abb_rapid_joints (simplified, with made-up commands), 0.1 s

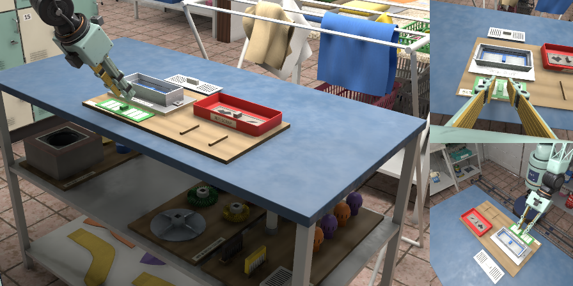R joints -34 43 121 52 -23 -21, 762 360 77, 57 1 -82, 0 -100 0, 36. Torso joints 164. Camera -170 -772 645, 68 57 -45, 65 -76 0
MoveAbsJ [-33.6,43.2,121.2,52.4,-23.1,-21.5], v10, fine, tool0;
g_MoveTo 35.8;
Set_torso [164.3];

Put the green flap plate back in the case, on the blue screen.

MoveAbsJ [-33.6,44.5,121.0,50.4,-23.7,-19.3], v80, fine, tool0;
